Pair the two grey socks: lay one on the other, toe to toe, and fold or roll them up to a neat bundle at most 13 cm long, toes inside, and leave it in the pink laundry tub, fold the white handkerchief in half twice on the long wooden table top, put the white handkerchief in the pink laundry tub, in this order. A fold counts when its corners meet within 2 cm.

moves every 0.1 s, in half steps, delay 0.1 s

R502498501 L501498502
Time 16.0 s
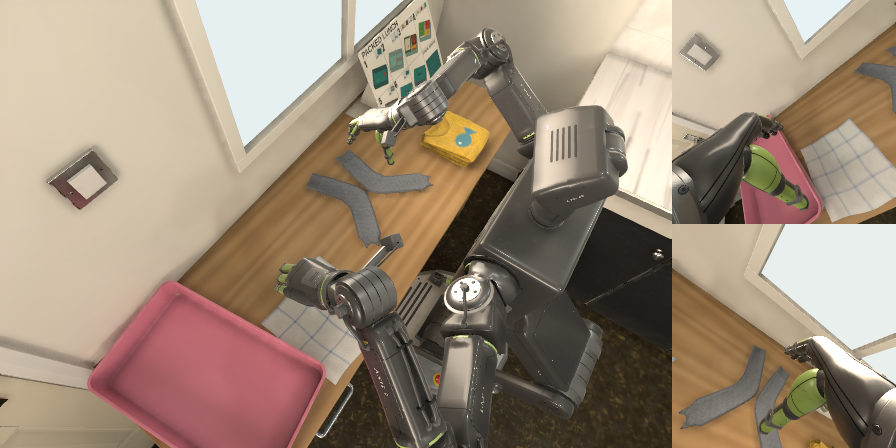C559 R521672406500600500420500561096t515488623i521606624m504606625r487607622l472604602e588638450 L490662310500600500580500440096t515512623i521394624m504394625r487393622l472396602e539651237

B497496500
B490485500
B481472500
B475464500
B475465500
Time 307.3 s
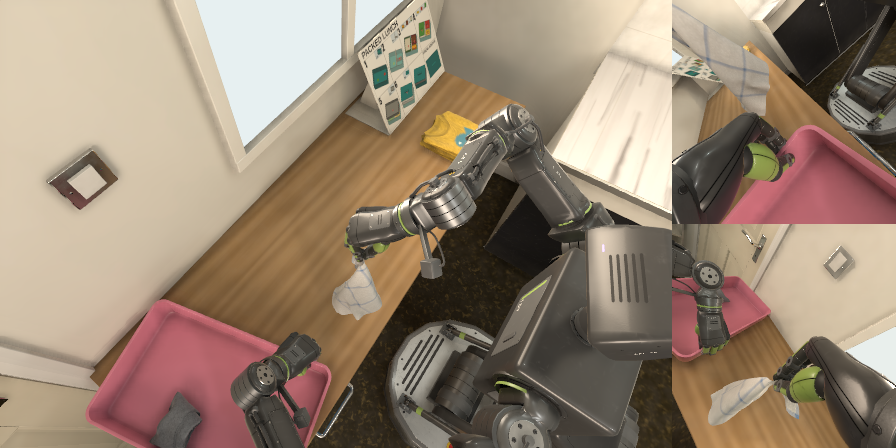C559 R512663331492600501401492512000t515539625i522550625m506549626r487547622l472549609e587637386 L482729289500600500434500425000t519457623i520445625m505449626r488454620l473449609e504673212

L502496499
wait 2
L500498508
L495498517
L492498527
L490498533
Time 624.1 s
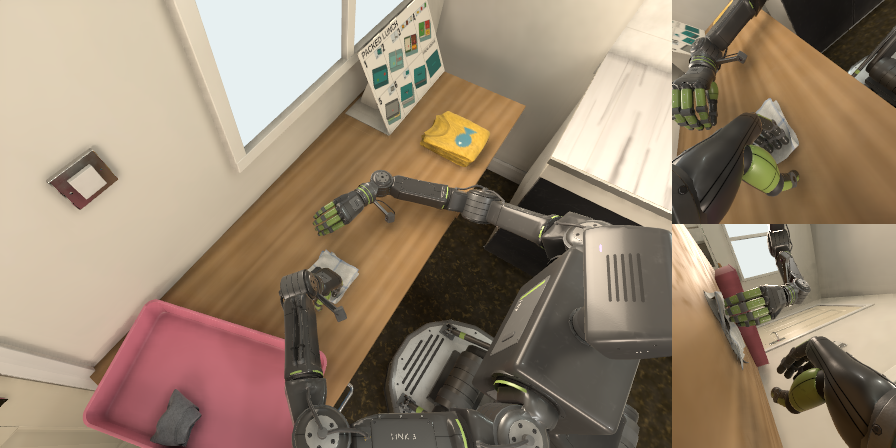C559 R490730382417550473481431430021t515529625i521565626m504565625r487565622l473568609e604722395 L491738330488598483441479422041t515481624i521425625m504425625r487425621l473423610e494668250

R504486499506504487500 L502488501
R508480502510506480500 L502480499
R510478503512508474500 L502476499
R509476498513510470500 L502476499
R509478497513510469500e505428541 L504478501502500501500
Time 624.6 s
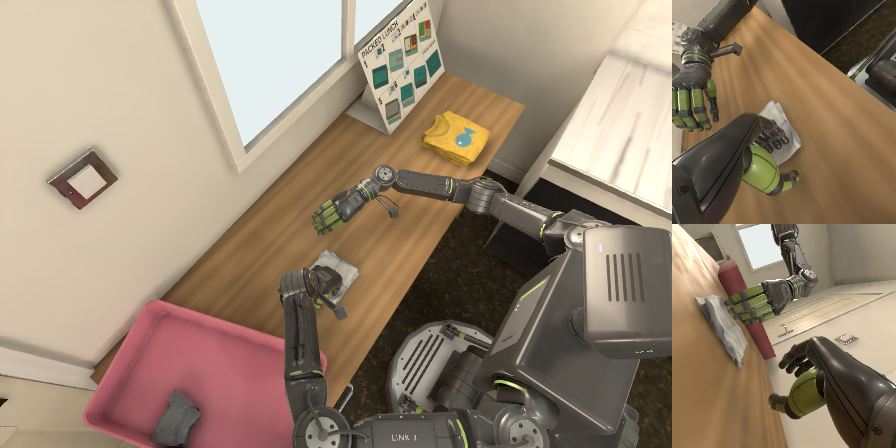C559 R491727382425563481469439427041t515519625i521575626m504575625r487575622l472577609e606716401 L491735330488598483441479422041t515481624i521425625m504424625r487425621l473423610e494667250

R510486495514510467500 L511482505505502504500
R513494491514510467500 L521488508507502504500
R514498487513512469500 L522492511508502507500
R512500487513512469500 L522492511508500507500
R512500487514510467500 L522492511508500507500
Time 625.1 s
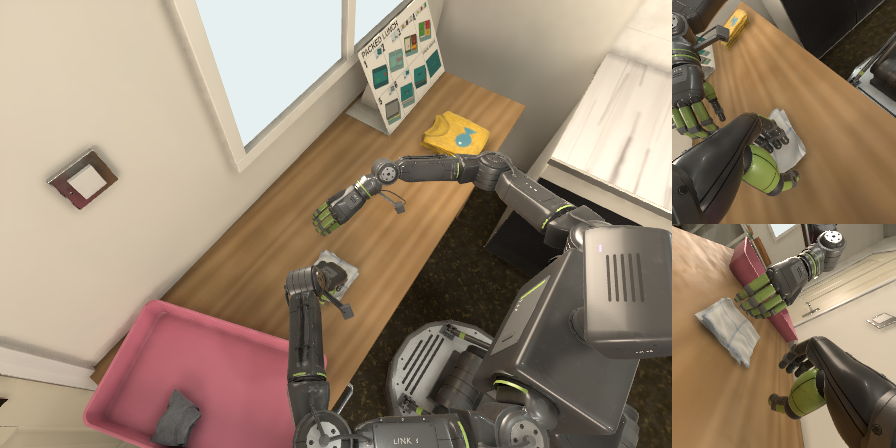C559 R494726381446584497446463425041t515519625i521575626m504575625r487575622l472577609e606697409 L495731333484598488441481422041t515481624i521425625m504424625r487425621l473423610e494666248

R510500486514510467500 L522494511509502505500e501492496
R512500487514512467500 L524494511509502505500
R512502487513512469500 L524492511508502507500
R510502488511510470500 L522494511508502507500
R510504488510508472500 L522494511509502505500
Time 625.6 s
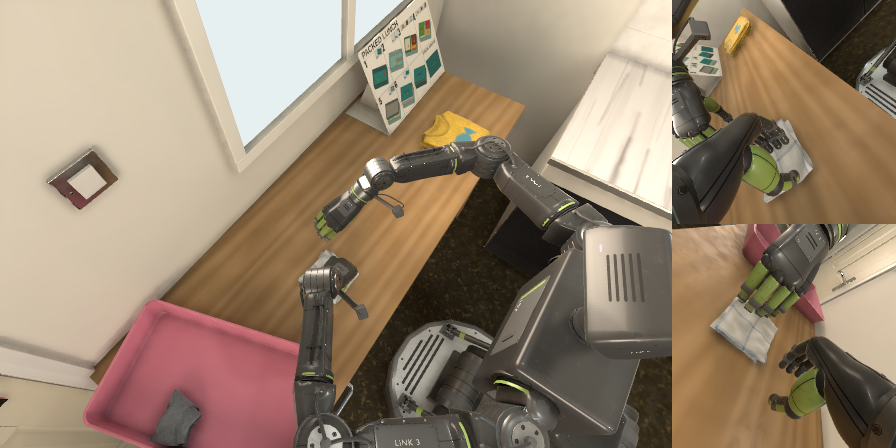C559 R498727379475596514431492428041t515519625i521575626m504575625r487575622l472577609e598682408 L500730336479598496441484421041t515481624i521425625m504424625r487425621l473423610e494663247

R508510486511506478500 L524500518
R508516481509506484500 L529504527503500503500
R508518481 L528506531503500503500
R505516483501500498500 L526506526e502494530
R505510489 L514504515
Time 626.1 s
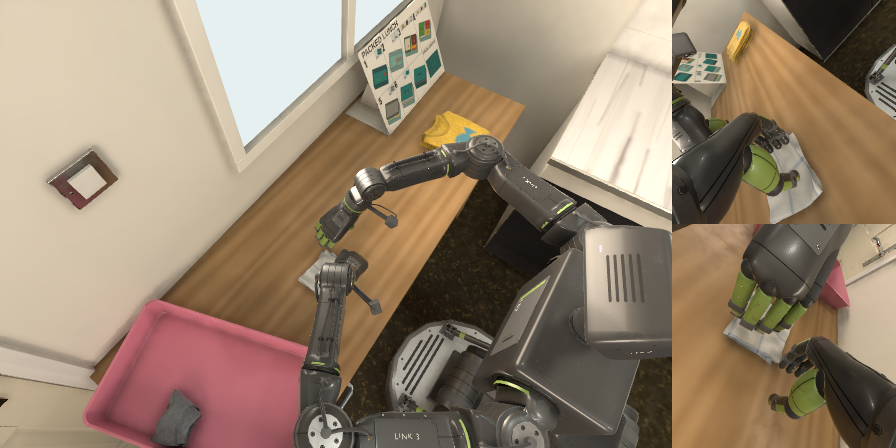C559 R501731375494597523427511433041t515519625i521575626m504575625r487575622l472577609e591678403 L506730342475597502441486421041t515481624i521425625m504424625r487425621l473423610e494663252

hold
hold
L502498499
L504498501501500498500
R502498501 L507498506502500492500
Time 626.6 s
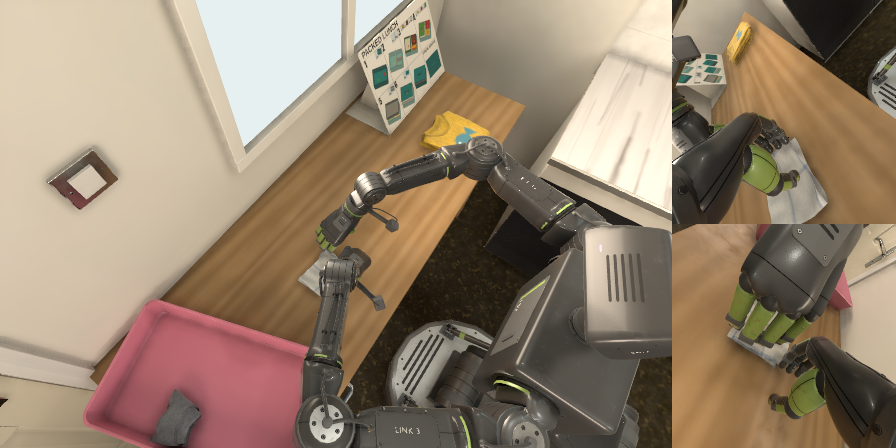C559 R501732374494597522427511432041t515519625i521575626m504575625r487575622l472577609e591678403 L508731344475597502441486421041t515481624i521425625m504424625r487425621l473423610e495662254

L511498512506500485500
L514498515511502478500
R502500499 L518500518514502473500
L517500520515500471500
L519500520514500473500
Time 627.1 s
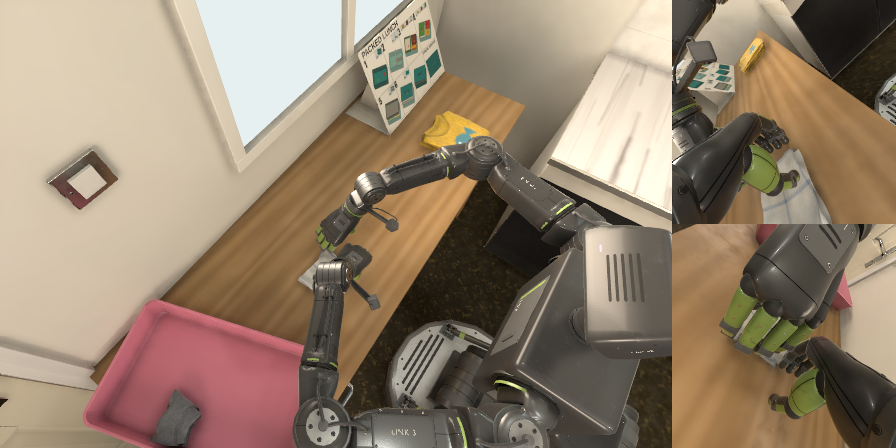C559 R501733374493597522427511432041t515519625i521575626m504575625r487575622l472577609e591678403 L511731348491599510439502421041t515481624i521425625m504424625r487425621l473423610e494669253

L517500520514502473500
R504500499 L515502519512502474500
R504510499e500500500 L513512514510500480500
R502518499 L512520510506500487500
R501518498 L505522506
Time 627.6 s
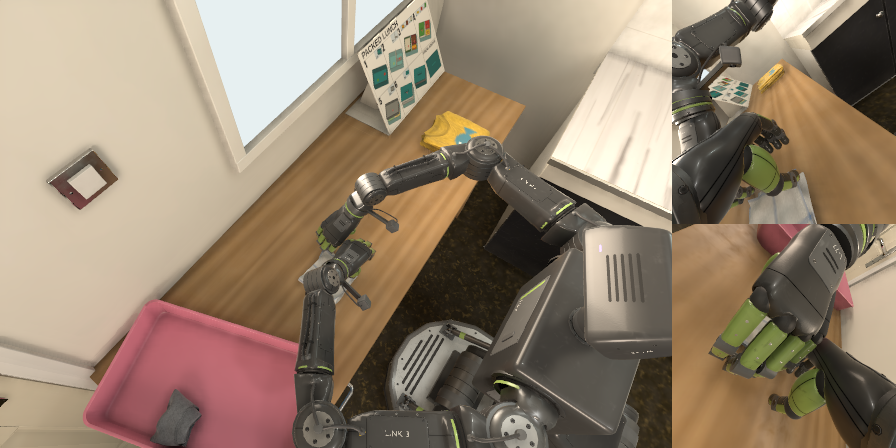C559 R501734374494597522427511432041t515519625i521575626m504575625r487575622l472577609e592679403 L516733354514597521442525423041t515481624i521425625m504424625r487425621l473423610e493682253

R501518498 L501518502e501510502
R501514498 L502514501e501504504
R501508498 L502512501e501504504
hold
R502504501
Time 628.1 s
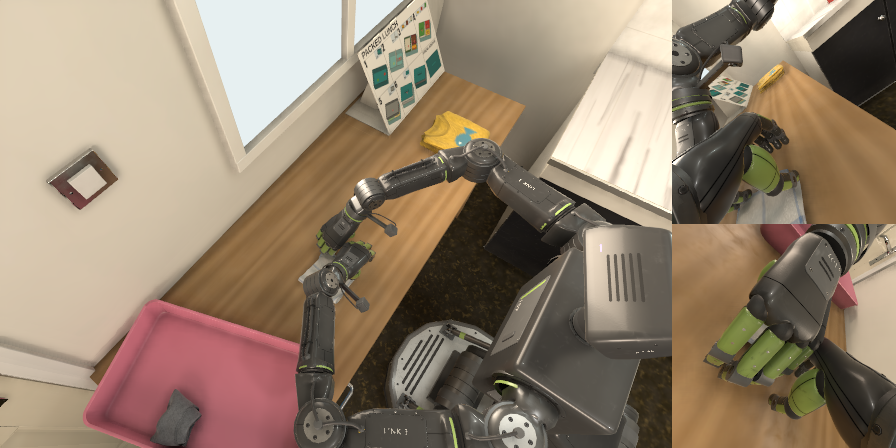C559 R501738373493597522427510432040t515519625i521574626m504575625r487575622l472577609e591680403 L517738355517596522442528423041t515481624i521425625m504424625r487425621l473423610e494685254

Ri501502500
Lt500501501
hold
L502502499t499502501
Ri500503500
R499504502
R494504505
R490502505 Lt499503500
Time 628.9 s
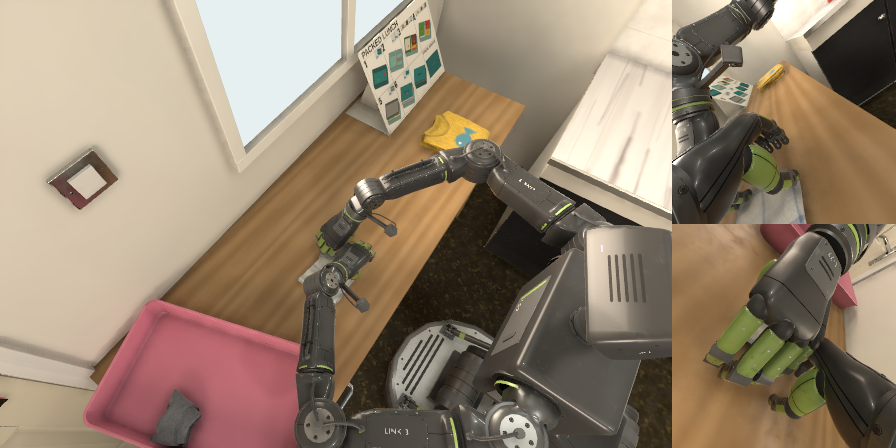C559 R501738373493597522427510432041t515519625i521574625m504575625r487575622l472577609e591681403 L517738355516596522442527423041t515480625i521425625m504424625r487425621l473423610e494685254

R490502505i500504501
R490504505
R492504506
R492504506
R492504506 Lt500503500
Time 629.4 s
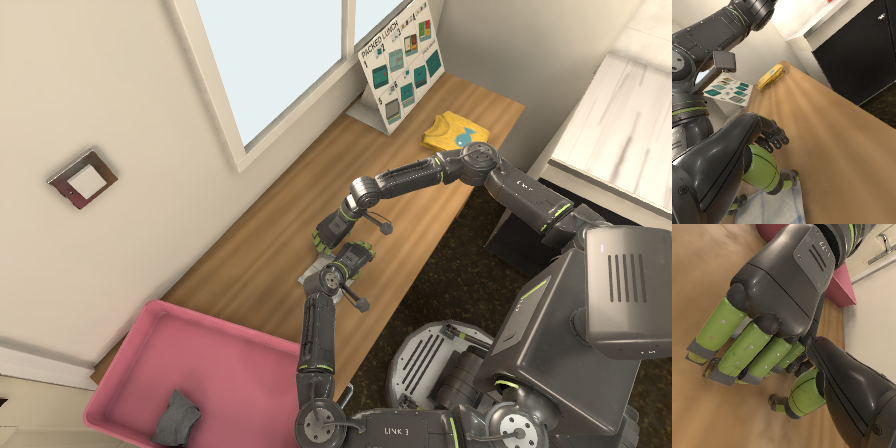C559 R498738375493597522427510432041t515519625i521574625m504575625r487575622l472577609e589681401 L517738355516596522442527423041t515481624i521425625m504424625r487425621l473423610e494685254

R494504505
Ri500504501 Lt500504500
hold
Ri500504500
hold
Ri500504500
L501500498
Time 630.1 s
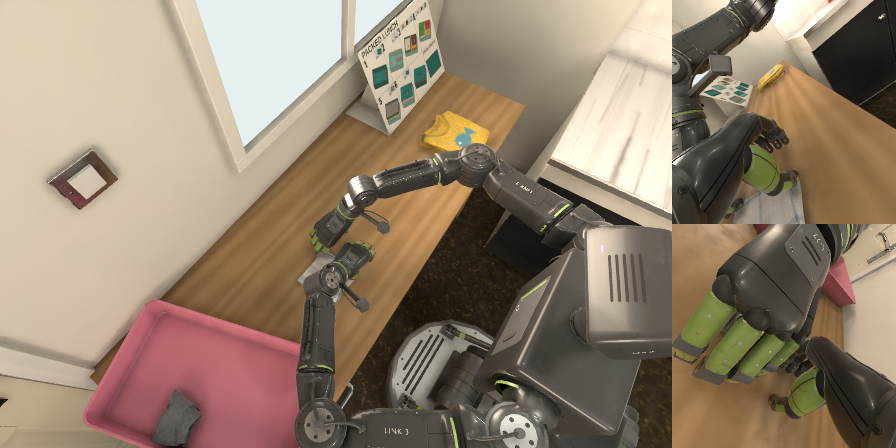C559 R496738375493597522427510432041t515519625i521575625m504575625r487575622l472577609e588682400 L517738355516596522442527423041t515481624i521425625m504424625r487425621l473423610e494685254

Ri500504501 L497486495
L493472489498500501500
L477466479491500508500t500499500
L462470468486500513500t500498500
L455476462483500514500e498460487
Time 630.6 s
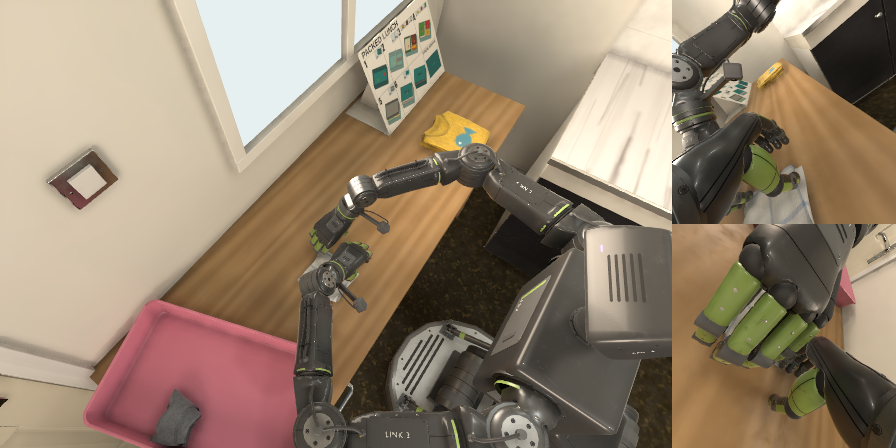C559 R496738375493597522427510432041t515519625i521575625m504575625r487575622l472577609e588682400 L513733351513598518441522422044t515484624i521425625m504424625r487425621l473423610e493681252

L454478459481500513500t500498500
L454478459481500515500
L456484460481500515500
Ri499505501 L461490463481500515500
L468494468481500515500e502472501
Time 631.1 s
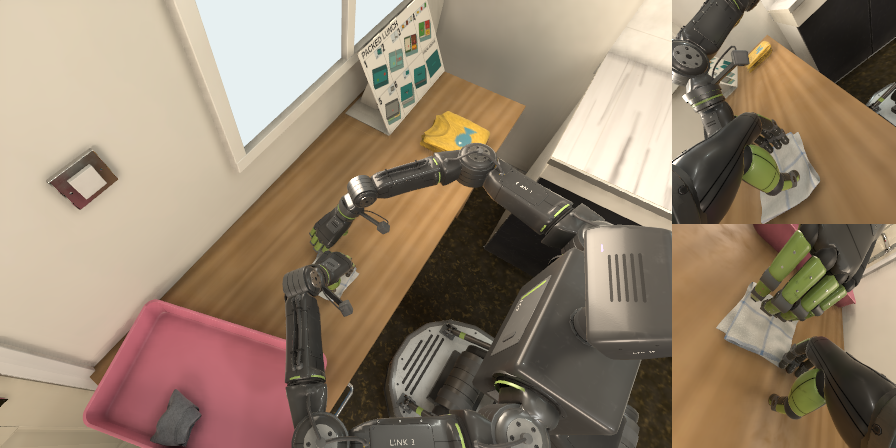C559 R496738375493597522427510432041t515519625i521575625m504575625r487575622l472577609e588682400 L499728339500600501440500420042t515482624i521425625m504424625r487425621l473423610e493672249

L476498476484500512500e502474507
L482498482487500509500
Ri500504500 L490498491
hold
Ri501504500
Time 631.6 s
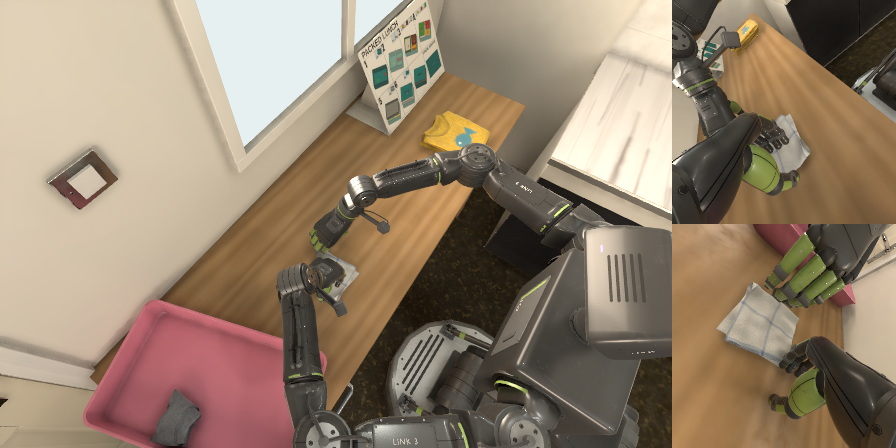C559 R496738375493597522427510432041t515519625i520576626m504575625r487575622l472577609e588682400 L493728333492599489441487420042t515482624i521425625m504424625r487425621l473423610e494667249

hold
R504502501
R507492506
R509480511 L502498499
R511470518i500499500
R514470525i500497500 L502498499499500502500
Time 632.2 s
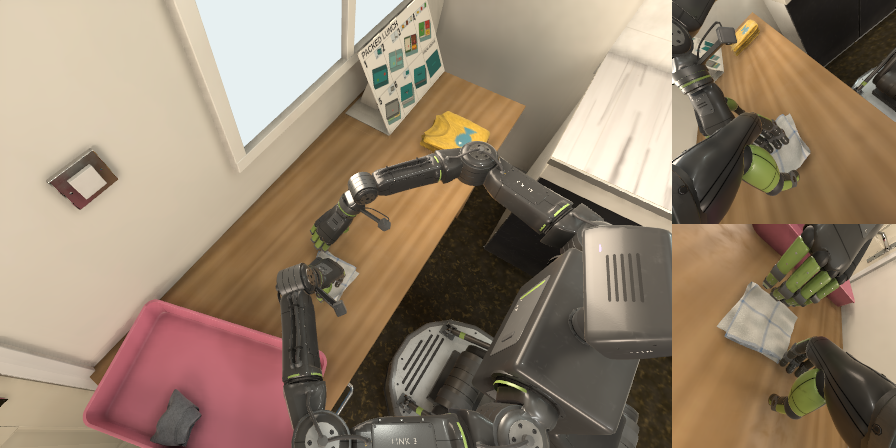C559 R497736377494597522427511432043t515519625i521579626m504575625r487575622l472577609e589681401 L493728333492599489441487421042t515482624i521425625m504424625r487425621l473423610e494667249

R514476525i500496500
R510484522
R507490512
hold
hold
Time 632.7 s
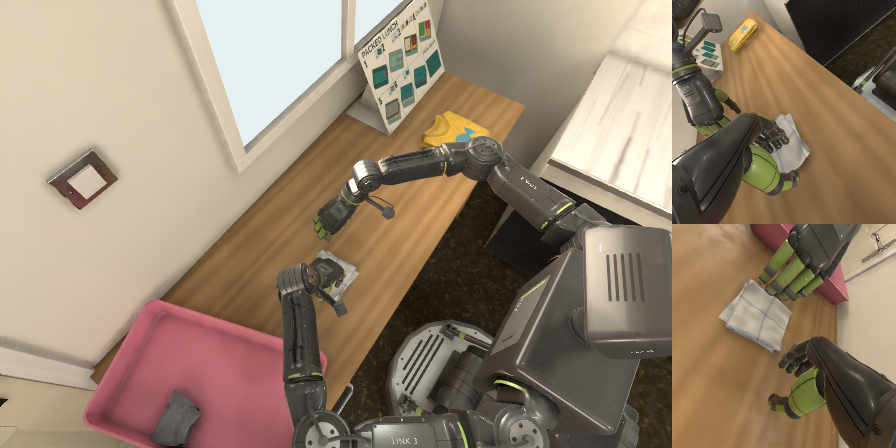C559 R499731382493597522427511432041t515519625i521575626m504575625r487575622l472577609e591679403 L493728333492599489441486421042t515482624i521425625m504424625r487425621l473423610e494667249

R502498499
L505498504
R502500494 L514500515503502505500
R501502488 L526502526505502510500
R501502482 L536502540508502515500
R500504479 L542504550509504519500
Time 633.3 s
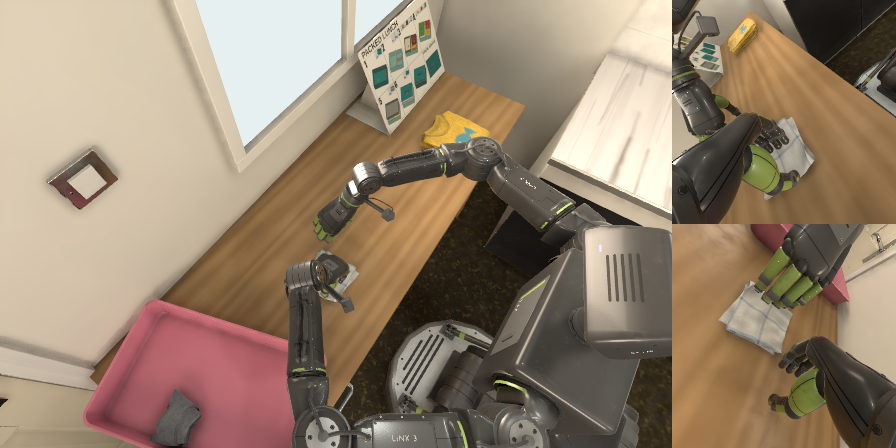C559 R499732380494597522427511432041t515519625i521575626m504575625r487575622l472577609e591679403 L497729338487599492441485421042t515482624i521425625m504424625r487425621l473423610e494667250

R500506479e493496494 L542508550509504519500e504486537
R500508479 L541514545510502515500e505486539
R501512484 L532522534505500510500
R500518487 L520526523503500505500
R500518494 L511526514
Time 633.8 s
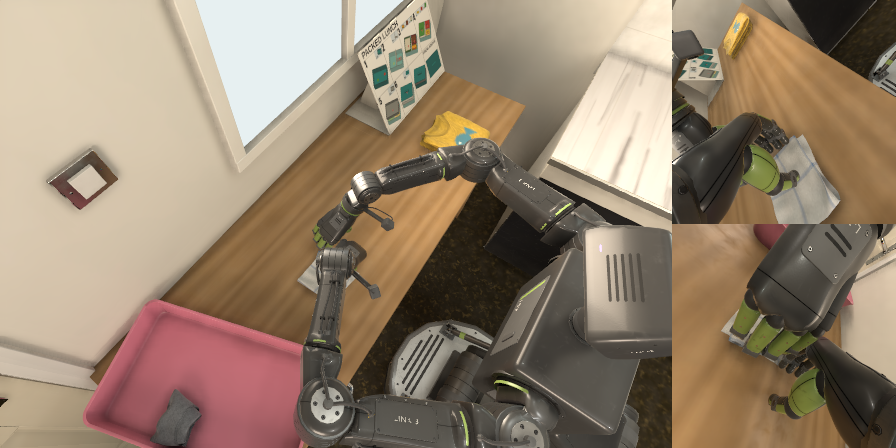C559 R499735375494597522427511432041t515519625i521575626m504575625r487575622l472577609e590679402 L505733350473596498441482421042t515482624i521425625m504424625r487425621l473423610e495664260

R501514498 L505522506
R501510498 L504516499
R502506499 L502508499
R502504499
Ri500501500
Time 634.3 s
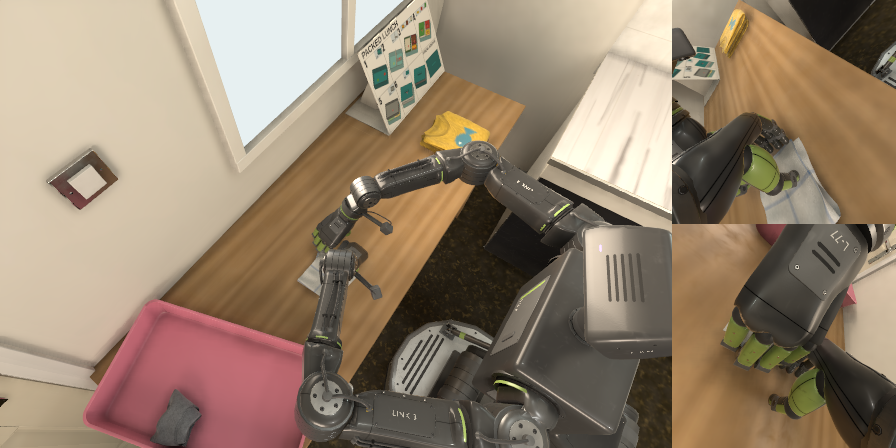C559 R498738375493597522427510432041t515519625i521574626m504575625r487575622l472577609e589681402 L506738351473596499441483421042t515482624i521425625m504424625r487425621l473423610e495667263

L503498497
Ri500502500 L505496491
L505496489
R504502501 L505496489
Ri500503500 L503494490
L503494490
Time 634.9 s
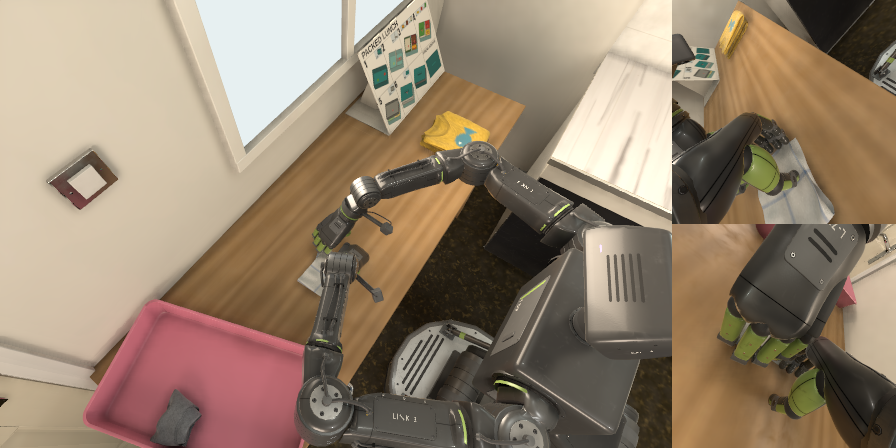C559 R498738375493597522427510432041t515519625i521574625m504575625r487575622l472577609e589681402 L507737349473596499441483421042t515482624i521425625m504424625r487425621l473423610e494666261

Ri501502500
hold
Ri501502501
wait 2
L501492502
L502486507
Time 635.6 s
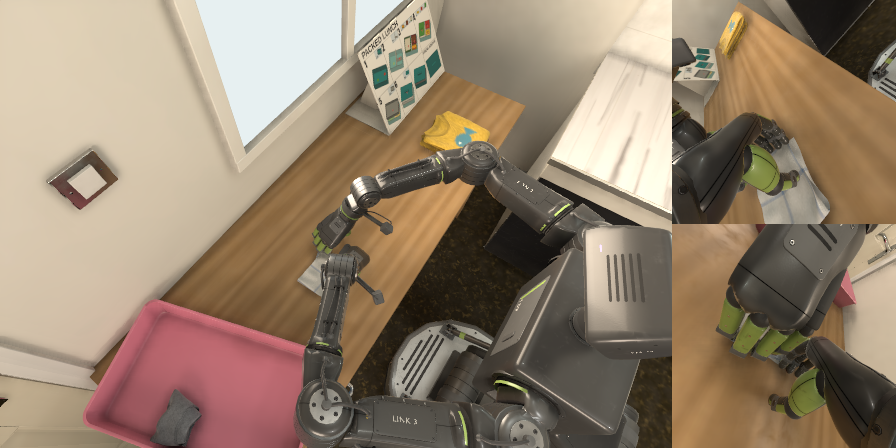C559 R498738375493597522427510432041t515519625i521575625m504575625r487575622l472577609e589681402 L507737348473596499441483421042t515482624i521425625m504424625r487425621l473423610e494666260

Ri500503501 L502488513
L503498518
Ri500503500 L503510511
L501514504
L500512500
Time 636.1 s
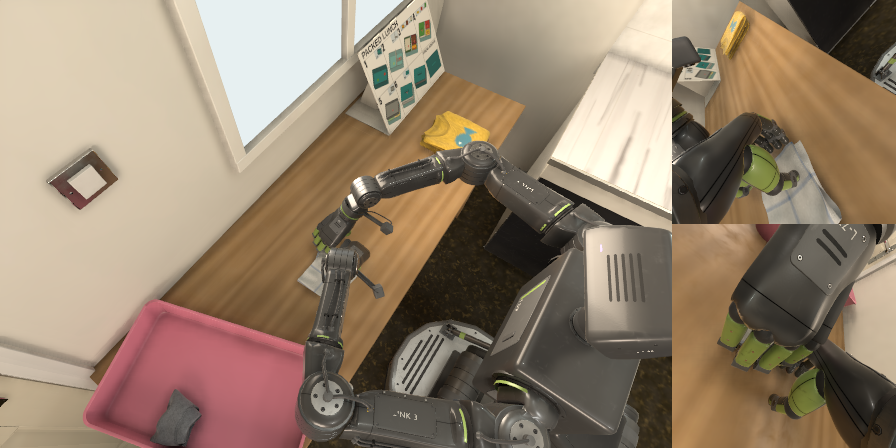C559 R498738375493597522427510432041t515519625i521575626m504575625r487575622l472577609e589681402 L507737351473596499441483421042t515482624i521425625m504424625r487425621l473423610e495666263

L501510498
hold
hold
Ri501503501 L504500495i500499501
L505500491
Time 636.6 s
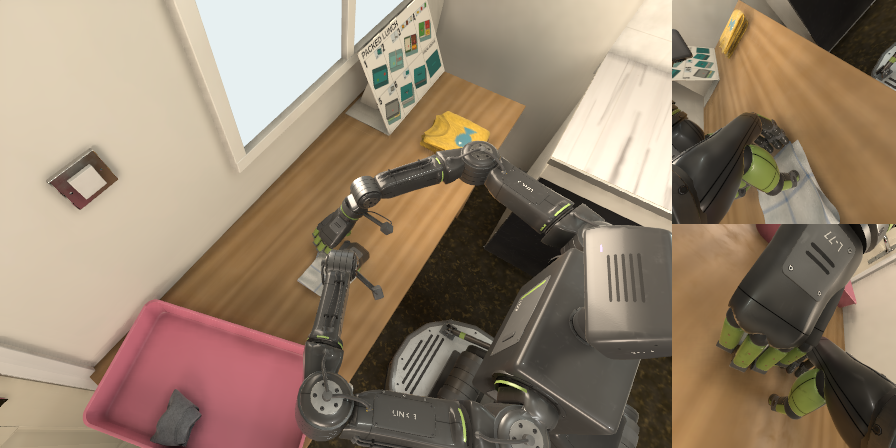C559 R498738375493597522427510432041t515519625i521575625m504575625r487575622l472577609e589681402 L507738351473596500441483421041t515482624i521425625m504424625r487425621l473423610e495667263

L505500489
L505500489e501494498
L505500489e501492498
L505500489
Li501500500
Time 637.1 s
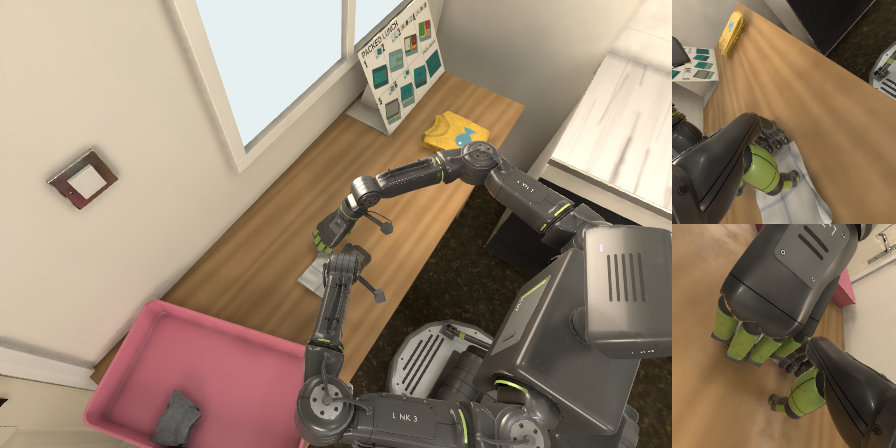C559 R498738375493597522427510432041t515519625i521575626m504575625r487575622l472577609e589681402 L508738349473596500441483421042t515481624i521425626m504424625r487425621l473423610e494666261

Ri500503500
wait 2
R505492506
R508480515 L501498498
R506472523i500501500 L499482496498500499500
R505472526i500498500 L494464492497500497500
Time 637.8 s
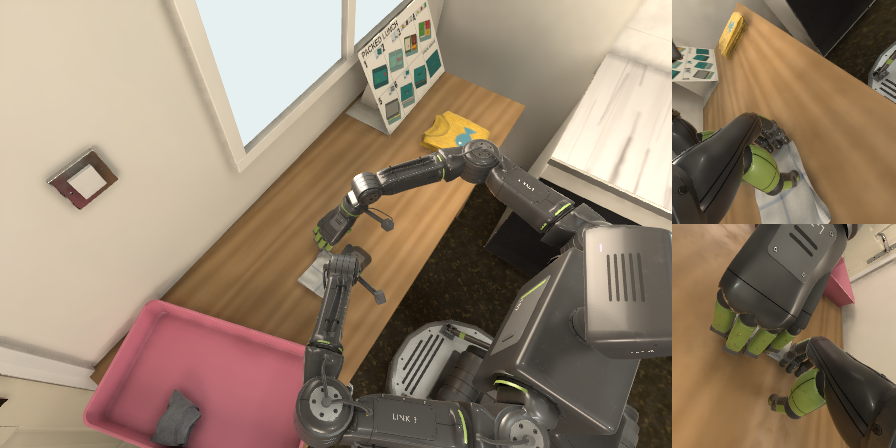C559 R499736377493597522427511432043t515519625i521578626m504575625r487575622l472577609e590680402 L508738348474596499441483421042t515481624i521425626m504424625r487425621l473423610e494666261

R503476524 L476458476495500490500
R503482520 L458466460492498483500
R502490509i500499500 L452476457491496483500
R501494502 L456480460491498483500e499506477
L465484469492498485500e500502487
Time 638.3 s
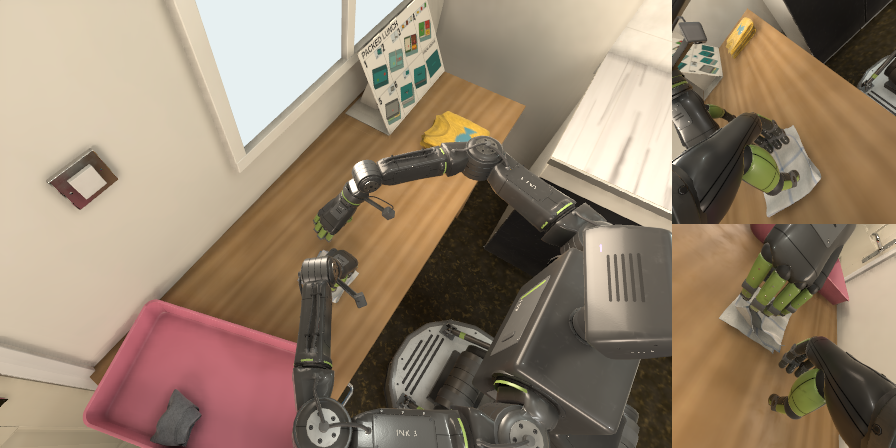C559 R499732382493597522427511432042t515519625i521576626m504575625r487575622l472577609e591679403 L500730340485599493441485421042t515481624i522425626m504424625r487425621l473423610e494666253

L475488478495498490500
L487492488
L497496495
hold
hold
R502500494 L513500514503500505500
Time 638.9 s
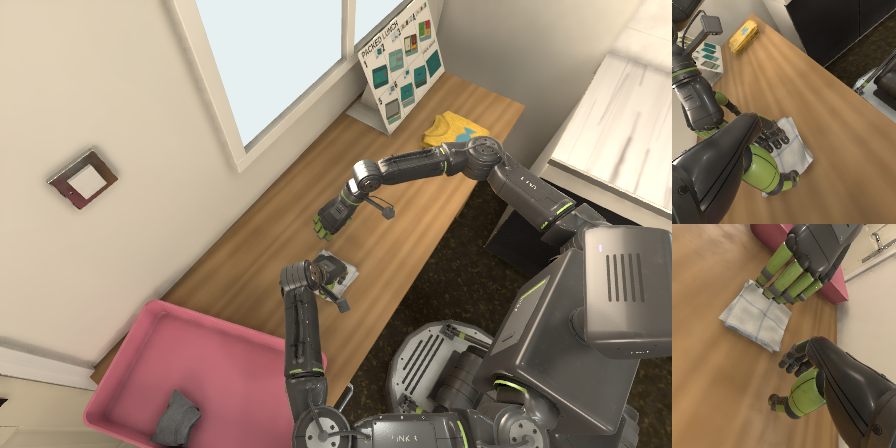C559 R499731382493597522427511432041t515519625i521575626m504575625r487575622l472577609e592679403 L495728335492599490440487421042t515481624i522425626m504424625r487425621l473423610e494667250

R501502488 L523502528505502512500
R503504482 L534504539508502517500
R502504478 L541506545511502520500
R500508477 L541512545511504520500e504486535
R500512479 L536518542508504515500e505488539
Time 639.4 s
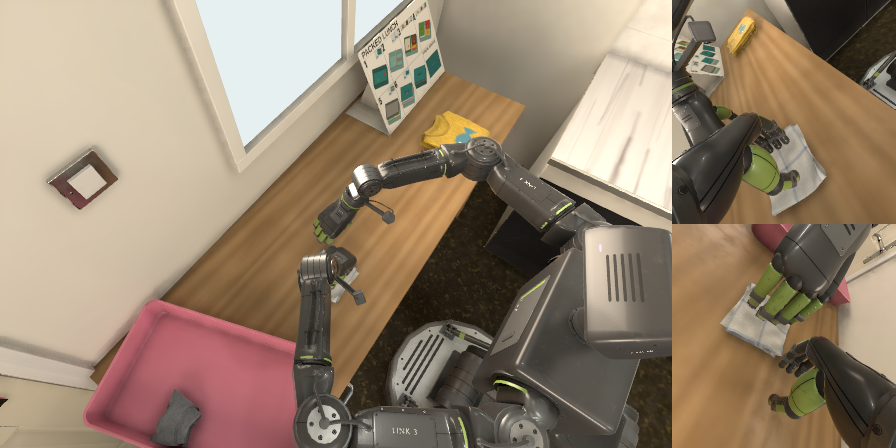C559 R499732379494597522427511432041t515519625i521575626m504575625r487575622l472577609e591679403 L501729344481598495441484421042t515481624i522425626m504424625r487425621l473423610e494665255

R500516485 L526524531504500507500
R498516491 L517528520
R499514496 L508526509
R501510496 L504520501
R502508499 L502514499
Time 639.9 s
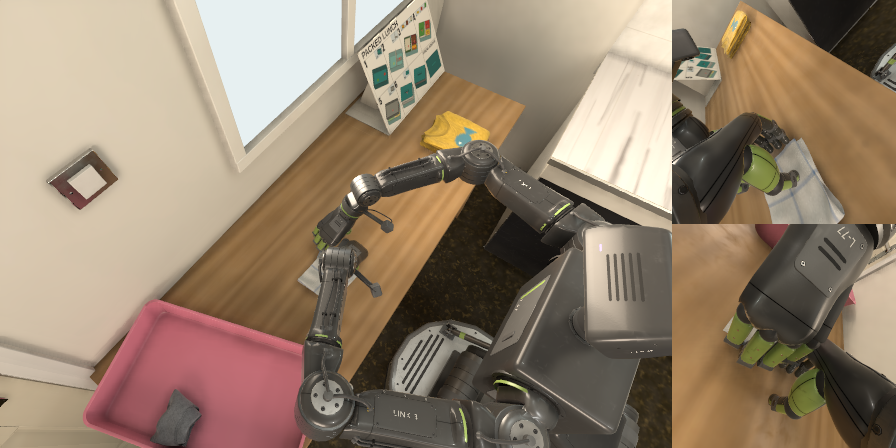C559 R499737375494597522427511432041t515519625i521575626m504575625r487575622l472577609e590681402 L506736351474596499441483421042t515481624i522425626m504424625r487425621l473423610e495665263

R502508499e499502498 L502510499
Re498498499 L502506501
hold
Ri500501500 L502502494i499499500
L501502490
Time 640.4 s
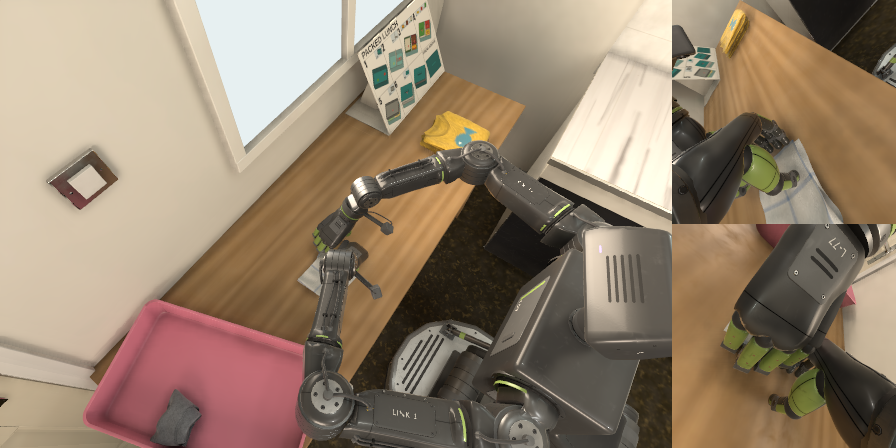C559 R499738375493597522427510432041t515519625i521574625m504575625r487575622l472577609e589681402 L507738352474596499441483421041t515481624i521426625m504424625r487425621l473423610e495668263

L503502490i500499500
L505502489
L505500489
L505500489
Li501500500
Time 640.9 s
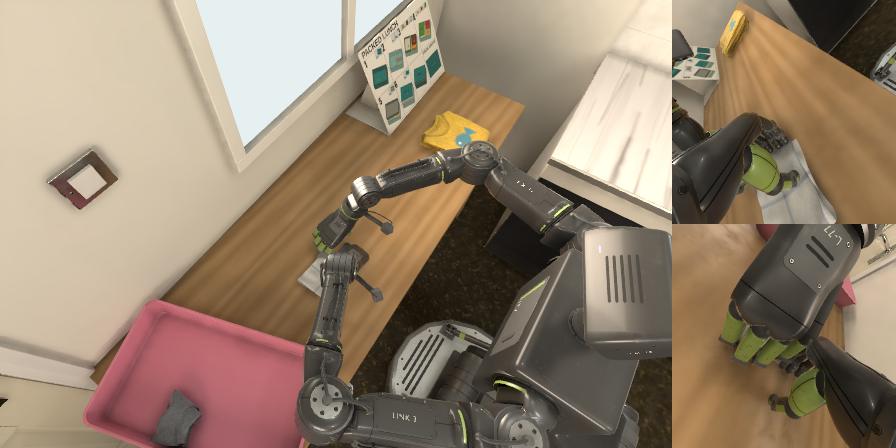C559 R499738375493597522427510432041t515519625i521574625m504575625r487575622l472577609e589681402 L507738350474597499441484421042t515481624i520425625m504424625r487425621l473423610e494667261

hold
Ri500502500
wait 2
R506490508i501502501
R508480515 L501498498
R506472523i500499500 L501484496e501486498
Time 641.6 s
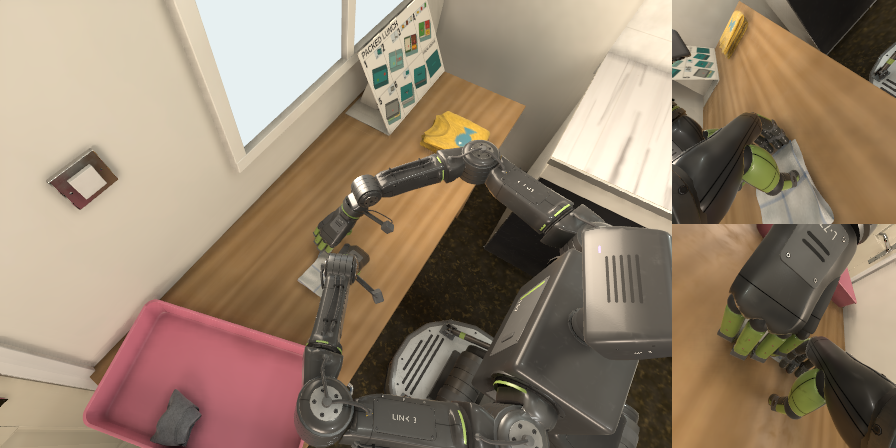C559 R499737376493597522427510432042t515519625i521577626m504575625r487575622l472577609e590681402 L507738349474597499441484421042t515481624i521425625m504424625r487425621l473423610e494667261

R503472526 L496466493
R501476523 L478460481497500495500
R503482518 L460468467493500488500
R501488511 L449474460492498485500
L449478460492498485500
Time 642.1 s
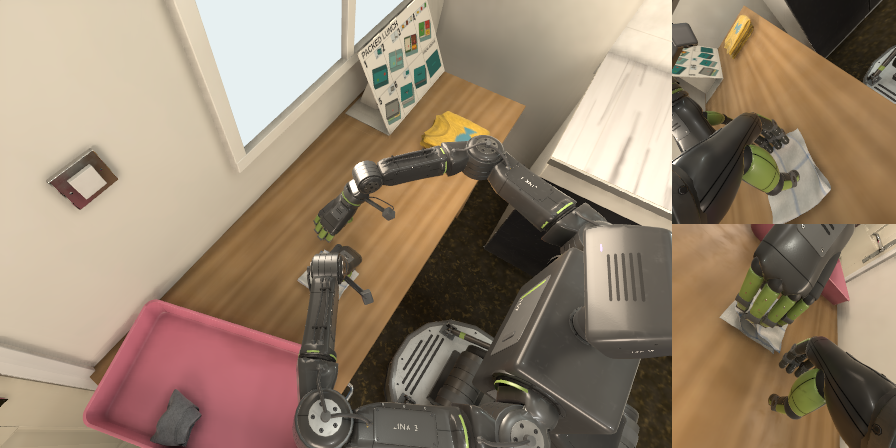C559 R499732382493597522427511432041t515519625i521575625m504575625r487575622l472577609e591678403 L501731344479598496440484421042t515481624i521425625m504424625r487425621l473423610e494665256

L453480463494498486500e499502481
L460484467493498488500e500500485
L468486474494498492500
L477490481495498494500
R502498499 L488492490
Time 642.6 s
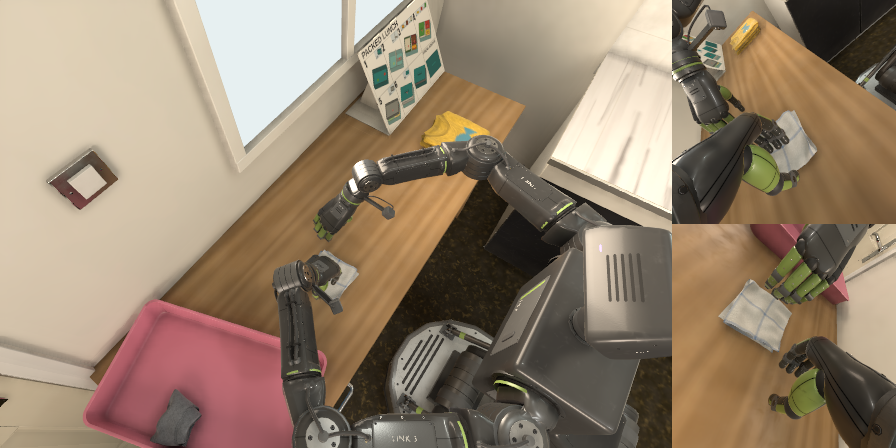C559 R499731382493597522427511432041t515519625i521575625m504575625r487575622l472577609e592678403 L490727335491599490441486421042t515481624i521425625m504424625r487425621l473423610e494667250

hold
hold
hold
R499494504498500506500
R495492509496500513500
R494490515494498521500
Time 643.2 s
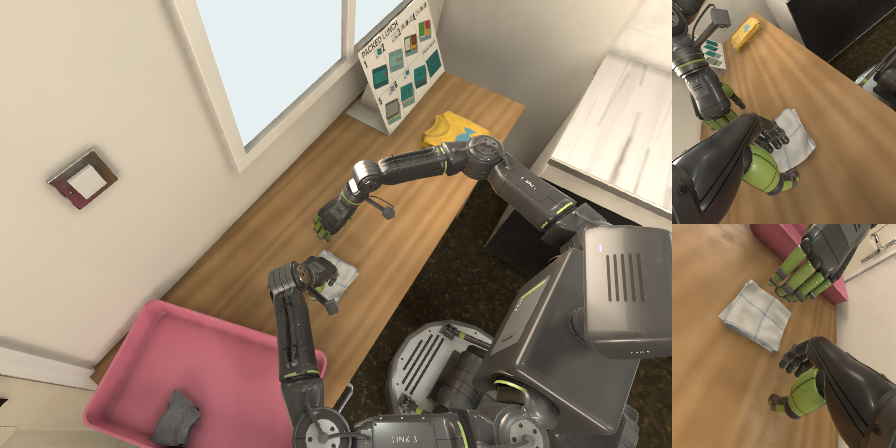C559 R499731382492597522427509432041t515519625i521575625m504575625r487575622l472577609e592678404 L489727334492599489441486421042t515481624i521425625m504424625r487425621l473423610e494667250

R490488518493498525500
R488484519491498529500
R486484521490496533500
R486486521490496533500
R485488523490498533500
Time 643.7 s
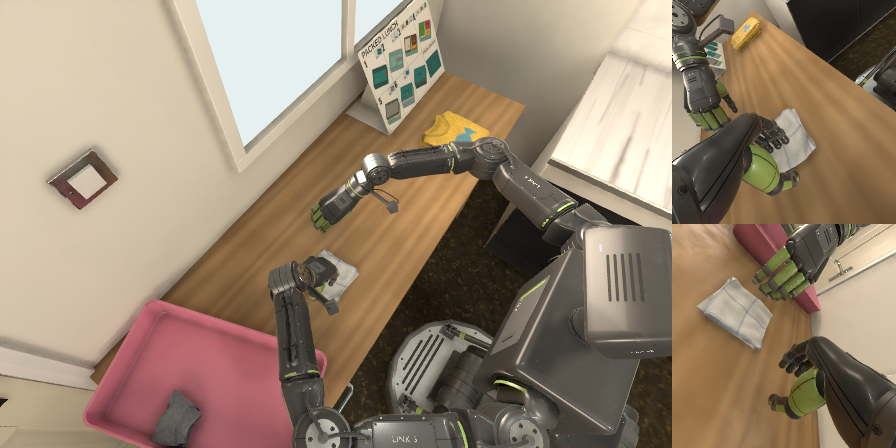C559 R494728387468594514429487431041t515519625i521575625m504575625r487575622l472577609e599685408 L489727334491599489441486421042t515481624i521425625m504424625r487425621l473423610e494667250

R484490520490498535500
R485494523490496535500
R485502523490496533500
R483510522490498533500
R484514520490498533500
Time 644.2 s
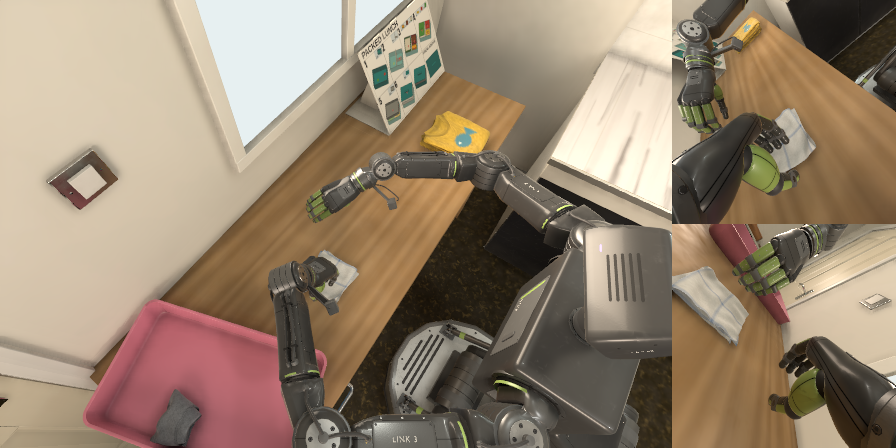C559 R489726393441580504440459431041t515519625i521575625m504575625r487575622l472577609e605699408 L489727334491599489441486421042t515481624i521425625m504424625r487425621l473423610e494667250

R484514520492498533500
R486512519493498531500
R487512517494498527500
R489510516495498524500
R490510512494498519500
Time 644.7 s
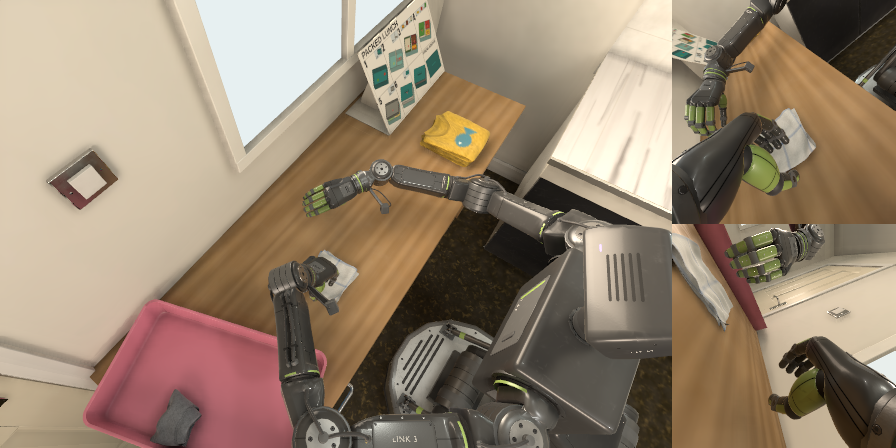C559 R483729398420560497456438435041t515519625i521575625m504575625r487575622l472577609e602716398 L489727334491599489441486421042t515481624i521425625m504424625r487425621l473423610e494667250

R493506508495500515500
R494504505497500512500
R499500504
hold
R502496501
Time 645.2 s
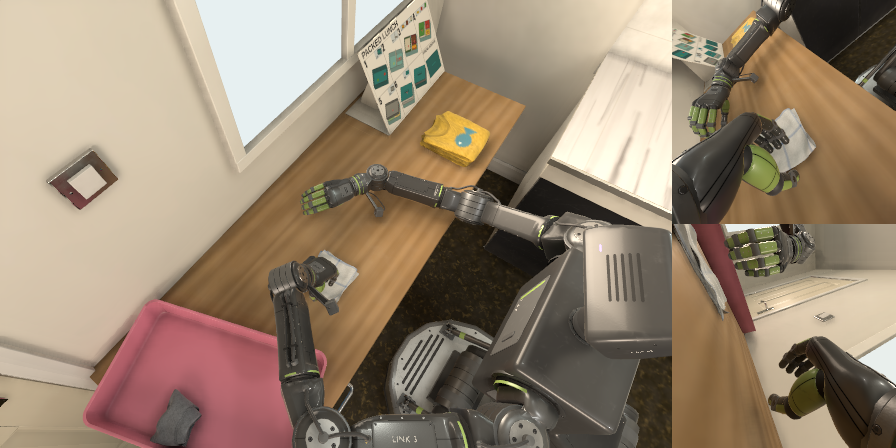C559 R481731400413550494465431437041t515519625i521575625m504575625r487575622l472577609e598720393 L489727334491599489441486421042t515481624i521425625m504424625r487425621l473423610e494667250

hold
L503498503t500501500r500499500l500499500
L511502518502500499500
L519506533504500495500
L527508550506500493500
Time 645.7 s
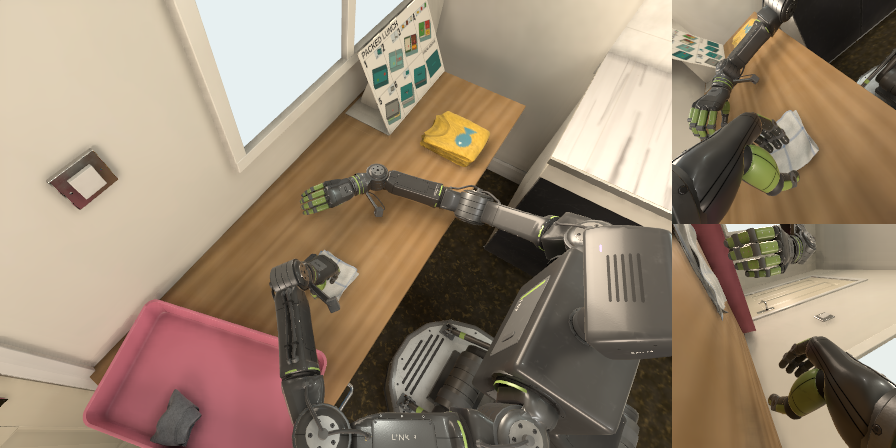C559 R481731400413550494465431437041t515519625i521575625m504575625r487575622l472577609e598719393 L490727337492599490441488421042t515482624i521425625m504424625r487424621l473422610e494667251

L534510562508500494500
L537512565508500494500e504512549
L534514562508500494500e506512552
L528522548507500496500
L521530533505500497500
